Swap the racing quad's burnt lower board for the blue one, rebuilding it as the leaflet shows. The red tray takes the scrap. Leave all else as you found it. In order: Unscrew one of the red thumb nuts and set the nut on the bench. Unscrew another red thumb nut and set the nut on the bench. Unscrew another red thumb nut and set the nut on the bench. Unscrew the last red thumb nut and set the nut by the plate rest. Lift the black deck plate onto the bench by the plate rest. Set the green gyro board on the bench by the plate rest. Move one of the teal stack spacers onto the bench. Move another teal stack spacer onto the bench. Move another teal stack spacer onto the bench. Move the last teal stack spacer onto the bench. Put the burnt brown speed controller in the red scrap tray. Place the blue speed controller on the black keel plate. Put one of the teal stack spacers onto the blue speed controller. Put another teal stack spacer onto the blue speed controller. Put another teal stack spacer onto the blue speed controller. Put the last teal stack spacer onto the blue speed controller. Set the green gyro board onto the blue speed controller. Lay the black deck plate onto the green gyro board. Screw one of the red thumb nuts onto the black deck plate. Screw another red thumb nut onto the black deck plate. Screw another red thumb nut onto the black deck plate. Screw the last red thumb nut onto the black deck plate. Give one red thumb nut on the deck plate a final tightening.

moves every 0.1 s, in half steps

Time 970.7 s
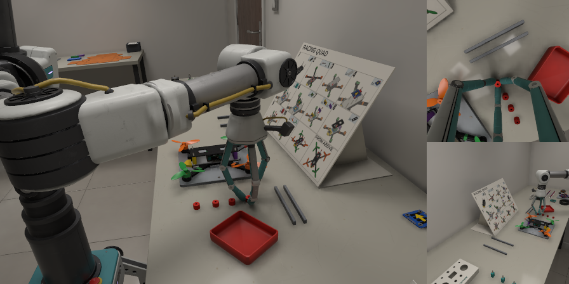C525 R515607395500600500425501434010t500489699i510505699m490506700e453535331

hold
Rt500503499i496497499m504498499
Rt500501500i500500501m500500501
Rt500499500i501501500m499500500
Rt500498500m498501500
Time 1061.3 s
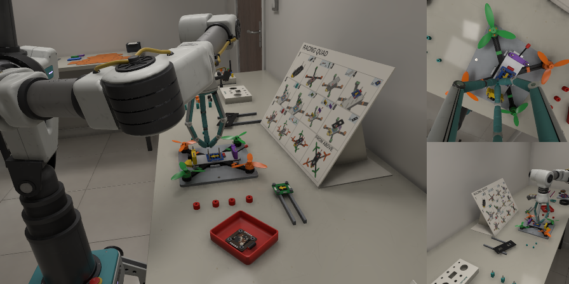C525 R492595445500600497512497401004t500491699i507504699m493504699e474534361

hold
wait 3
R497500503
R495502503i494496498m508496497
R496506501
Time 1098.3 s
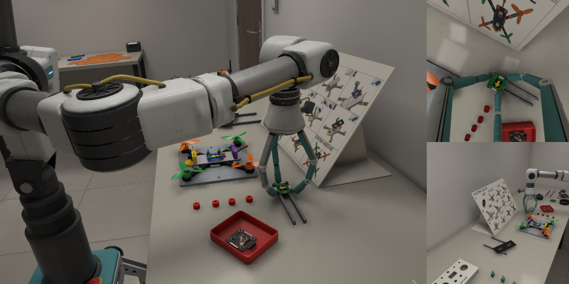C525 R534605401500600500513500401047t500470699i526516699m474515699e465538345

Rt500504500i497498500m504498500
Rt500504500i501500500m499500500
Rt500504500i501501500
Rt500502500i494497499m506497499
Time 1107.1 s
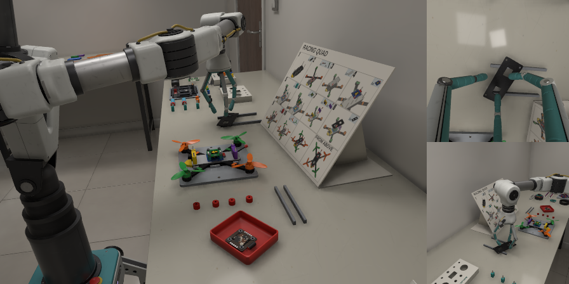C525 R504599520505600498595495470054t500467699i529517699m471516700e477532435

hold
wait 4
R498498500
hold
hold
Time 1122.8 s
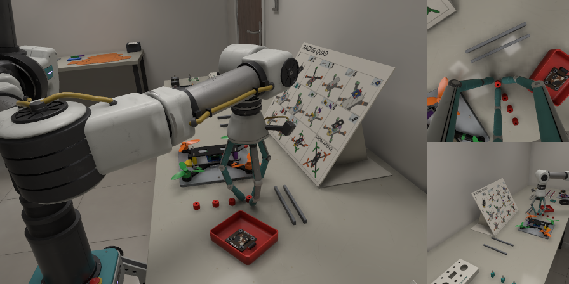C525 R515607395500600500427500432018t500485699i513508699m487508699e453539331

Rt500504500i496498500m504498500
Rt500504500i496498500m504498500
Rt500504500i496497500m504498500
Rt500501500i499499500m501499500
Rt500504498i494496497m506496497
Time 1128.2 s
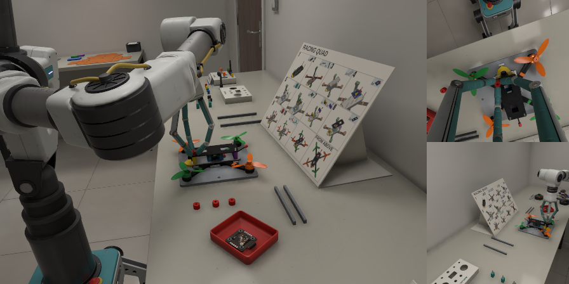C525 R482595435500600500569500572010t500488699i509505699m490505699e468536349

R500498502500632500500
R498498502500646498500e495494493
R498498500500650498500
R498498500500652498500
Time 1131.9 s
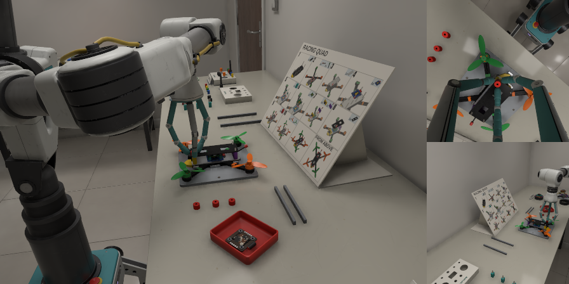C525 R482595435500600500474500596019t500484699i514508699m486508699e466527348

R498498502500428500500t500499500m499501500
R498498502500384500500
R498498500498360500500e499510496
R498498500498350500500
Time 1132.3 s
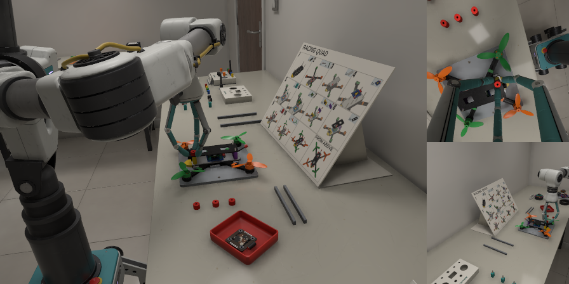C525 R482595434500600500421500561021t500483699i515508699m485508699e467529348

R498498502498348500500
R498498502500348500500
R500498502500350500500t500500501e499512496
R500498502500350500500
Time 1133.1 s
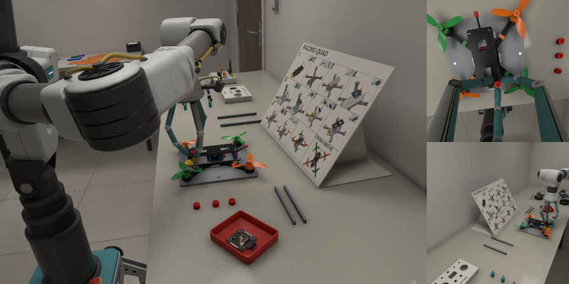C525 R482595434500600500457500410021t500483700i515508699m485508699e467533348

R498498502498350500500
R498498502498350500500
R500498502500348500500
R498498502500348500500e497508495
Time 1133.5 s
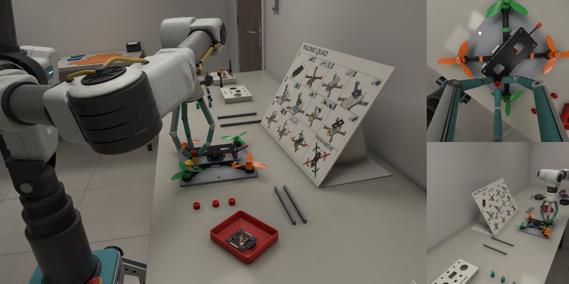C525 R482595434500600500543500410021t500483700i515508699m485508699e468534348

R498498502500348500500
R498498502500350500500
R497498503500350500500
R498498502500348500500e498508498
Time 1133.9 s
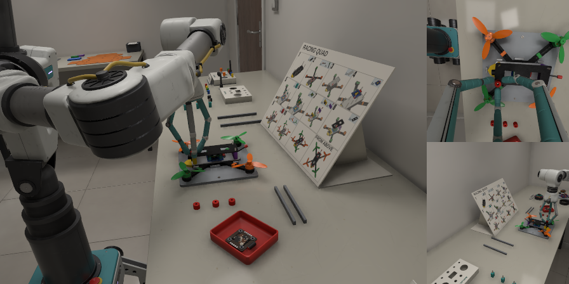C525 R482595435500600500597500477021t500483700i515508699m485508699e468535348

R498496502498348500500
R498496502498348500500
R498498502498350500500
R498498502500376500500
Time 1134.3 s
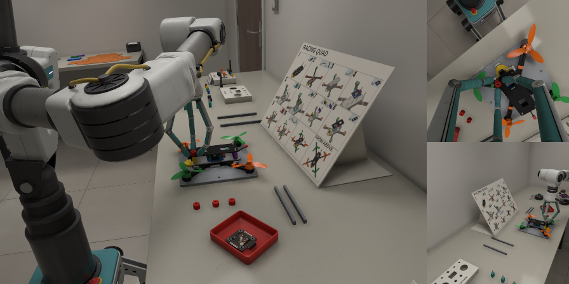C525 R482595434500600500580500561021t500483700i515508699m485508699e468537349

R498498502500422500500
hold
hold
hold
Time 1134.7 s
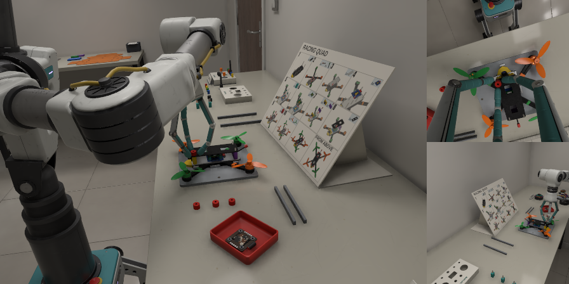C525 R482595434500600500563500578021t500483700i515508699m485508699e468537349

hold
Rt500503499i498499500m502499500
Rt500506499i496498500m504498500
Rt500505500
Rt500504500i496498500m504498500
Rt500499500i496498500m504498500
Rt500501500i499500500m500501500
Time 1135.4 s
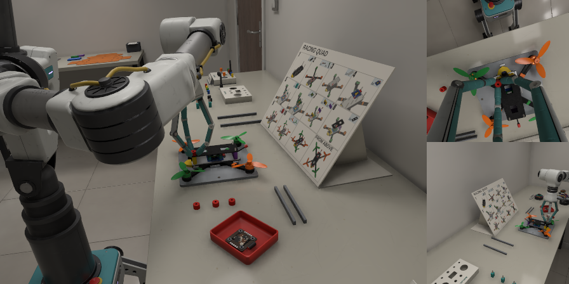C525 R482595434500600500563500577012t500488700i511506700m489506699e468537349

Rt500505499i495497498m505498498
Rt500510497i489494495m510494496
R500498502500508500500m511493496
R500498502500550500500i489494495m511494496e497492497
R500498502500596500500m510495496
R498498502500632500500
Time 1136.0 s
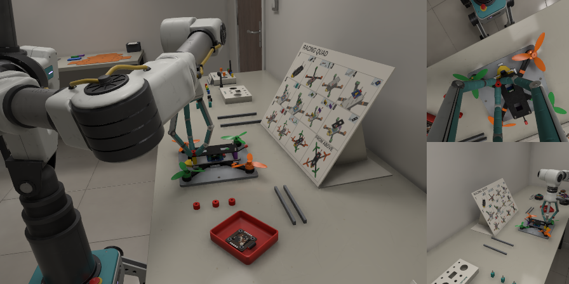C525 R482595434500600500580500560010t500489699i510506699m490505699e468536349

R498498502500646500500
R498498502500650500500e497492495
R498498502500652498500
R498498502500652498500
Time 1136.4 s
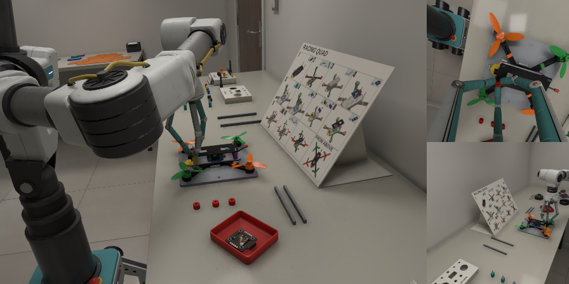C525 R482595434500600500598500478010t500489699i510506699m490505699e468535349

R498498502500652498500
R500498502500652500500e495494493
R500498502500650500500
R498498502500650500500
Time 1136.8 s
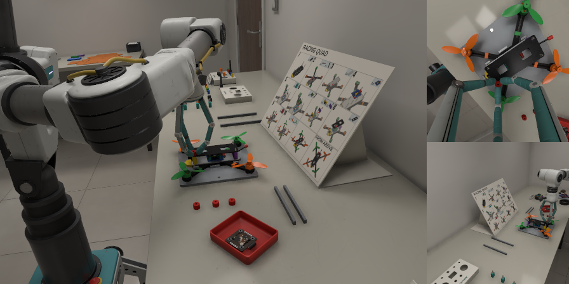C525 R482595435500600500544500410010t500489699i510505699m490505699e468534348

R498498502500652498500
R498498502500652498500e495490493
R498498502500652498500
R498498500500650500500i488496496m509496497
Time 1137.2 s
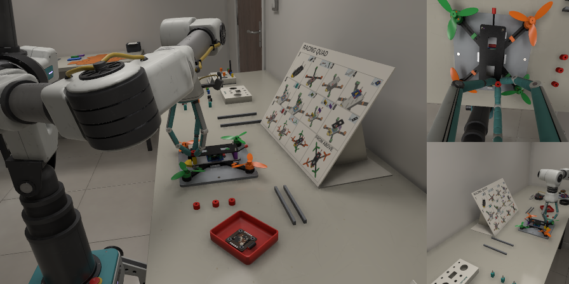C525 R482595435500600500458500409010t500489699i510505699m490505699e467532348

R498498500500650500500
R498498500500652500500e495492495
R498498502500652498500
R496498501500652498500
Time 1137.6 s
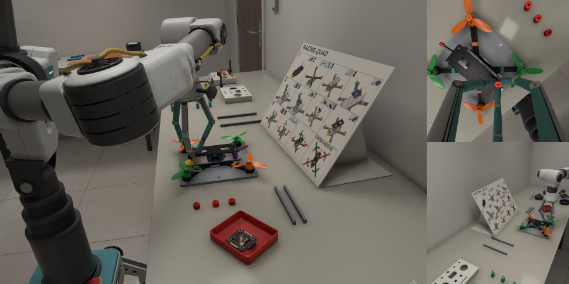C525 R483595435500600500403500475010t500489699i510506699m490506699e467531348

R496498501500650500500e495490493
R498498502502652500500t500508497i489494496m511496496
R498498502500652500500
R498498502500652500500
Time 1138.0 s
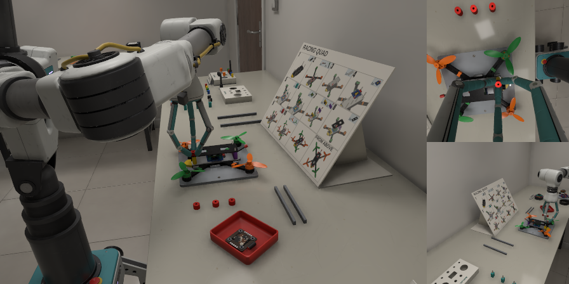C525 R482595434500600500420500560010t500490699i510506699m490506699e467529348

R498498502500642500500e497490497
R498498502500602500500
Ri489495496m510495496
hold
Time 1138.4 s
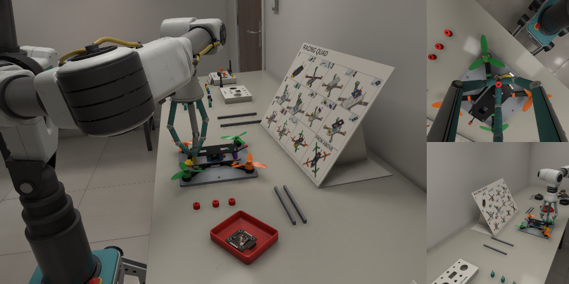C525 R482595434500600500473500596010t500490699i510506699m491506699e466527348

R497498503500504500500
hold
hold
hold
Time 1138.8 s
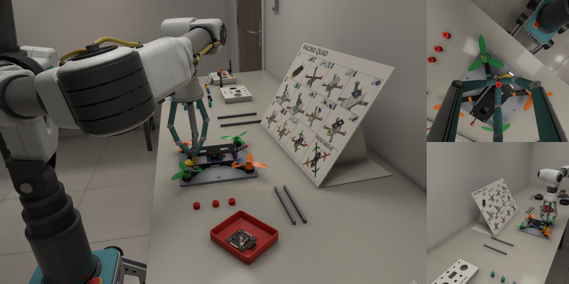C525 R482595434500600500475500597010t500490699i510506699m491506699e466527348

Rt500504499i494498498m505498498
Rt500499500i500499500m501500500
Ri501500500m499500500
Rt500498500i501501500m499501500
Rt500498500i502501500m498501500
Rt500497500i502502500m498502500
Ri502501500m498501500
Rt500498500m498501500
R498496502500474500500t500498500
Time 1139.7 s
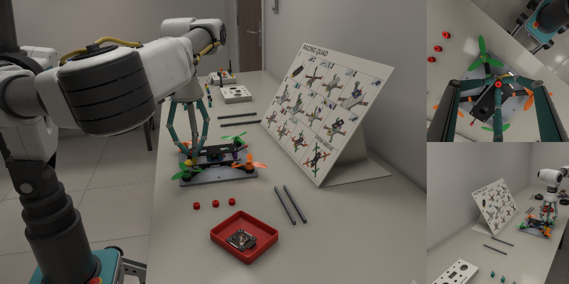C525 R482595435500600500474500597019t500485699i514508699m487508699e467527348

R498496502500426500500
R498498502500382500500m499500500
R498498502500358500500e499512496
R498498502498352500500
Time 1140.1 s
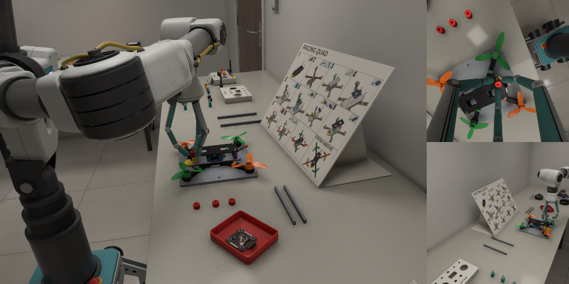C525 R482595435500600500427500569021t500483699i514508699m485509699e467529348

R500496502500350500500
R498498502500350500500
R498498502500350500500e498512498
R498498502500348500500
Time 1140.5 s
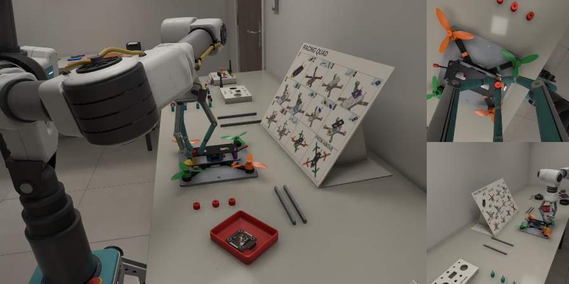C525 R482595434500600500401500488021t500483699i514508699m485509699e467531348

R498498502500348498500
R498498502500348500500
R498498502498350500500e499508496
R498498502498350500500
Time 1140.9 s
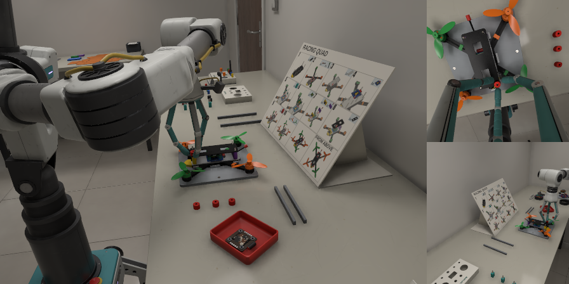C525 R482595434500600500447500415021t500483699i514508699m485509699e467533348

R498498502498348500500
R498498502500348500500
R500498502500348500500e497510493
R498498502500350500500
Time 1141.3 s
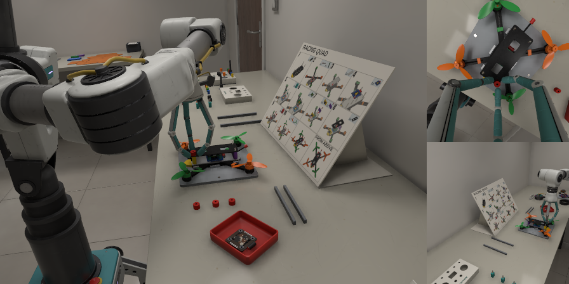C525 R482595434500600500533500406021t500483699i514508699m485509699e468534348

R498498502500350500500
R498498502500350500500
R498498502498348500500e498508498
R498496502498348500500
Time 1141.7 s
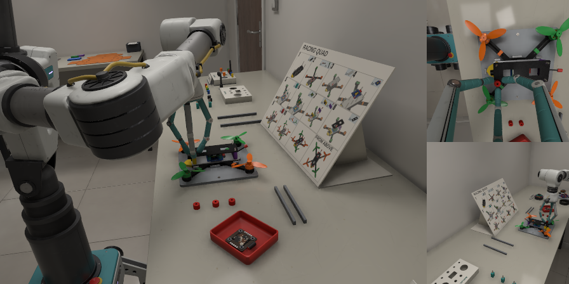C525 R482595434500600500594500466021t500483699i514508699m485509699e468536348

R497496503498348500500
R498498502498348502500
R500498502498350502500e499506496
R498498502500376500500
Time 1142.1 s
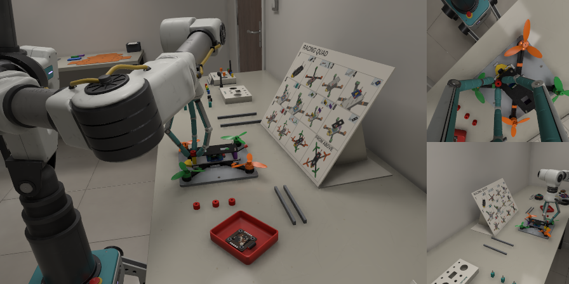C525 R482595434500600499585500552021t500483699i514508699m485509699e468537349

R497496503500422500500
R498498502
hold
hold
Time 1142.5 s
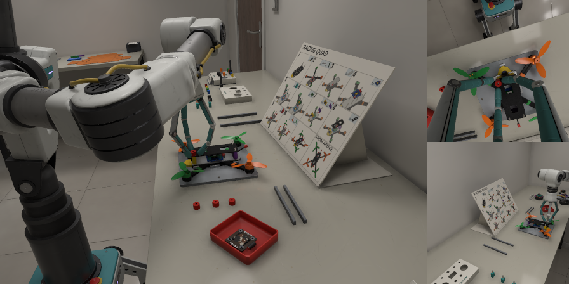C525 R482595434500600500563500578021t500483699i514508699m485509699e468537349

hold
Rt500501500i498499500m502499500
Rt500504500i496498500m504498500
Ri496498500m504498500
Rt500504500i496498500m504498500
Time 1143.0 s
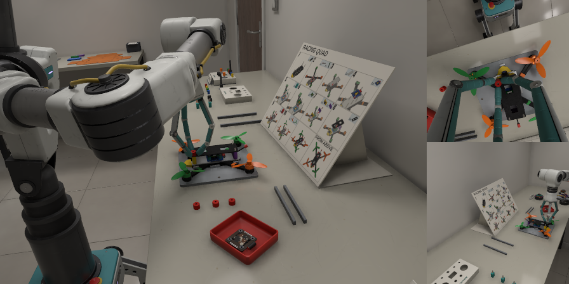C525 R482595434500600500563500578014t500487699i512507700m489507699e468537349

Rt500504501i500500499m504497501
Rt500499500m504497500
Rt500501499i496498499m502499499
Rt500506497i490494497m506496496
R498498502500508500500t500506499i492495498m506496497
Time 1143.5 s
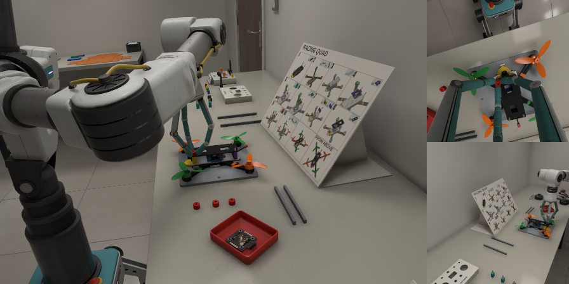C525 R482595434500600500563500577011t500488699i511506699m491505699e468537349

R498498502500550500500t500506498i491495497m507496497
R498498502500598500500t500506498i490495497m509495497
R498498502500632500500t500507497i489495496
R498498502500646498500t500507498e495492493
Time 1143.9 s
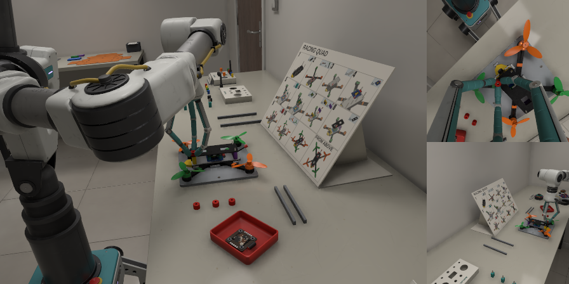C525 R482595434500600500594500533010t500488699i511506699m491505699e468537349

R498498502500650498500t500508498i488494496m511494496
R498496502500652498500t500509497i486494495m512493495
R498498502500652500500t500510496i485493494m513492494
R498498502502650500500e495492495
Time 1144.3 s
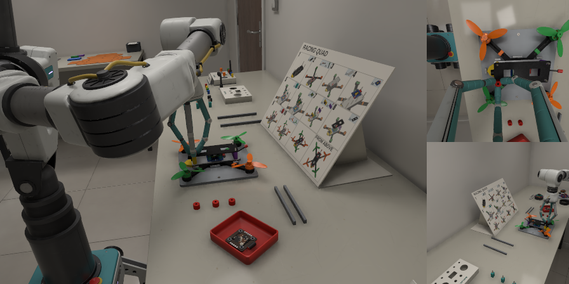C525 R482595434500600499585500447010t500489698i510506699m491505699e468535349

R498498502502650500500t500509497i485492494
R498496502500652498500
R498498502500652500500
R499498504500652500500m513494495e498492500
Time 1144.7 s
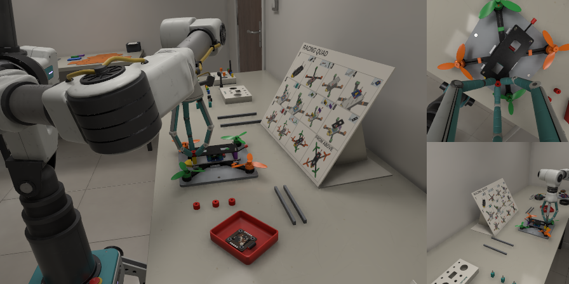C525 R482595434500600500513500401009t500489699i510506699m491504699e467534348

R500498502500650500500
R498496502500652498500
R498498502500652498500i486491494m514495495
R498498502500652498500e495490495
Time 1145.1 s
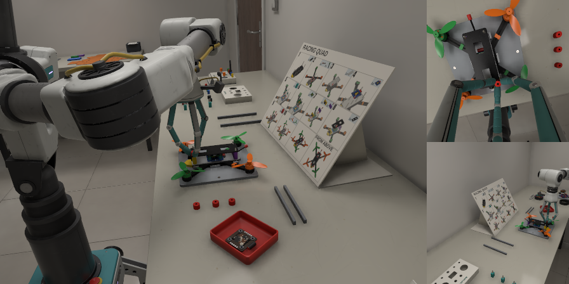C525 R482595435500600500431500428009t500488699i510506699m491504699e467532348

R498498502500650500500
R498496502500650500500
R498498500500652500500
R498498500500652500500e495492493
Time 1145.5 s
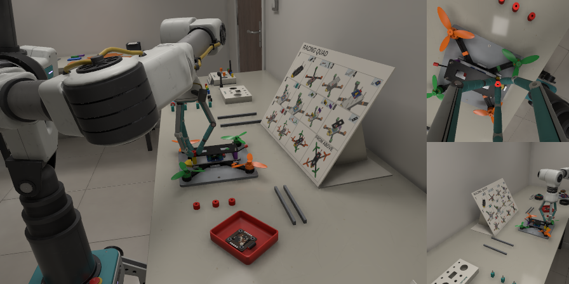C525 R482595435500600500400500508010t500488699i510506699m491505699e467531348

R498498502500652500500
R498496502500650500500
R498498502500650500500i485494494m513492495e495488495
R498498502500644498500
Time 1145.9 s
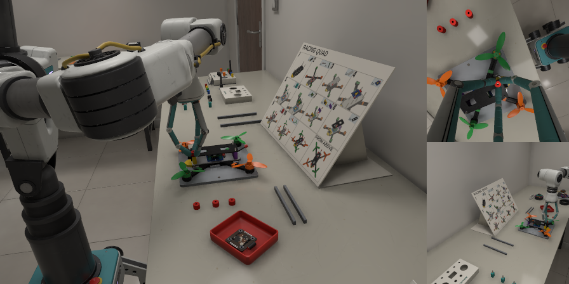C525 R482595435500600500443500582009t500489699i510504699m491507699e467529348

R498498502500602498500i484495494
R498498502500554500500
hold
hold
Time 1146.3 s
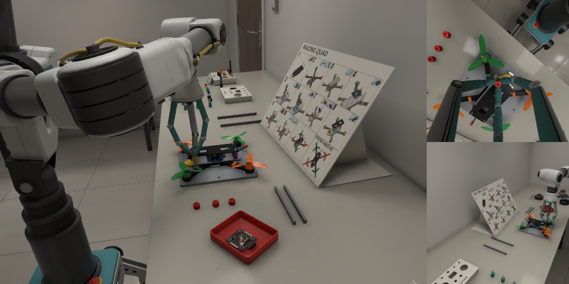C525 R482595435500600500474500597009t500489699i510505699m491506699e466527348

Ri484495494m513491494
hold
Rt500504498i492497497m506495497
Rt500501500i500499500m500501500
Rt500499500i501500500m500501500
Rt500498500i501501500m499501500
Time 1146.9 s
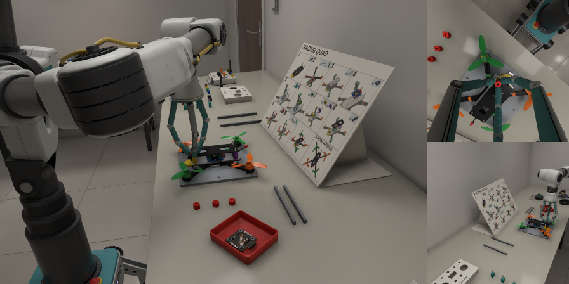C525 R482595435500600500474500597013t500487699i512506699m489507700e466527348

Rt500498500i502501500m498501500
Rt500497500i502501500m498501500
Ri503502500m497502500
Rt500498500m496502500
Rt500498501i502502500m497501500
hold
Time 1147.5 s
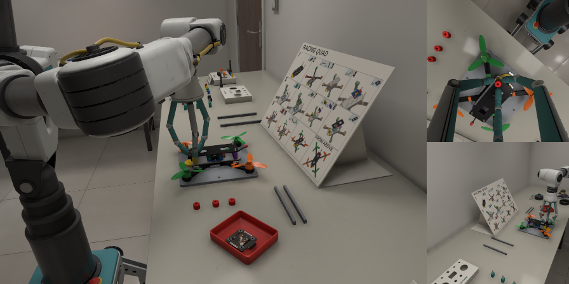C525 R482595435500600500474500597023t500483699i515509699m485510700e466527348

hold
hold
R501474496500488500500
R505454487500472500500
R521450462500438498500
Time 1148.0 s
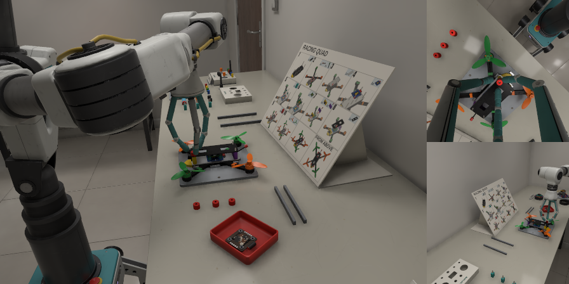C525 R483591433500600500465500594023t500482700i516509700m485510700e466527347

R532466437500406500500
R545486418500384500500
R549502408498374500500e454518441
R551508407498372498500
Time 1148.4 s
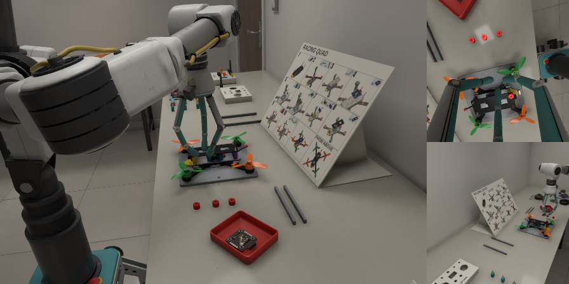C525 R491589419500600500415500552023t500482700i516509700m485510700e460528339

R551510409498370498500
R551510409498372500500
R550514411498372500500
R547522414498372500500
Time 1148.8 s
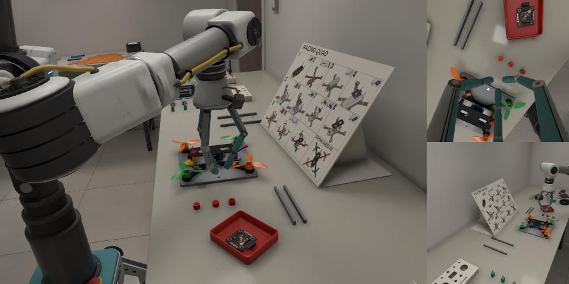C525 R500591403500600500402500480023t500482700i516509700m485510700e453532331

R541534423498378500500
R528546447500402498500e476518478
R515550470500434498500
R504536491500464498500
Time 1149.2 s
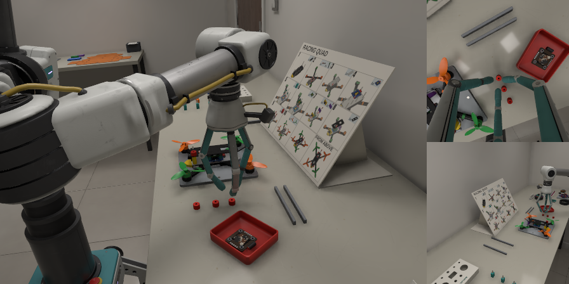C525 R505599394500600501426500432023t500482700i516509700m485510700e448535327

hold
hold
hold
hold
R498510500498500500500
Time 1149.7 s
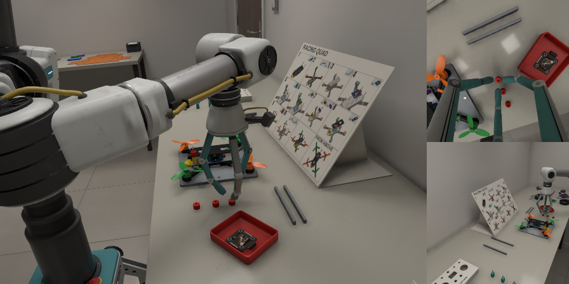C525 R505601394500600501429500429023t500482700i516509700m485510700e448536326

R498522500
R498530500
R498528502
R498518502
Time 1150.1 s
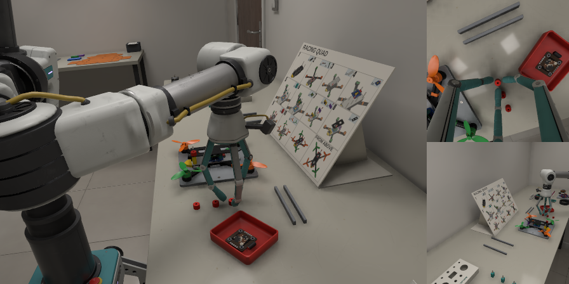C525 R505605394500600500429500429023t500482700i516509700m485510700e448537326

hold
R498500502
hold
hold
Rt500505500i496498500m505497500
